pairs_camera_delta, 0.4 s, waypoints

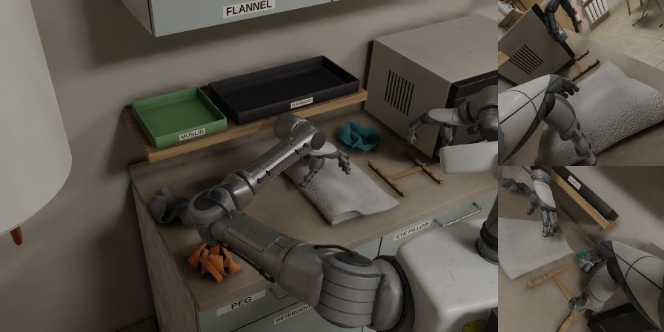R 513 -59 1483, -12 72 68, -76 -50 40, 68, tips 12 9 134, 25 93 136, 6 93 135, -11 93 132. L 225 37 1497, 5 78 62, -89 31 -33, 104, tips 7 21 128, 25 -123 128, 7 -124 128, -11 -123 125. Base. Camera 996, -1 -80 -61

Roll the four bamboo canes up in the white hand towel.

R: position x=+6 y=-2 z=-1 rotation rx=+0.1 ry=-1.2 rz=-0.5 grip=-8 thumb thumb_x=+0 thumb_y=+3 thumb_z=+0 index index_x=+0 index_y=-3 index_z=+0 middle middle_x=+0 middle_y=-4 middle_z=+0 ring ring_x=+0 ring_y=-3 ring_z=+0 | L: position x=+0 y=+16 z=+12 rotation rx=+0.5 ry=+0.6 rz=-1.0 thumb thumb_x=+0 thumb_y=+2 thumb_z=-1 index index_x=+0 index_y=-3 index_z=-2 middle middle_x=+0 middle_y=-3 middle_z=-2 ring ring_x=+0 ring_y=-4 ring_z=-2
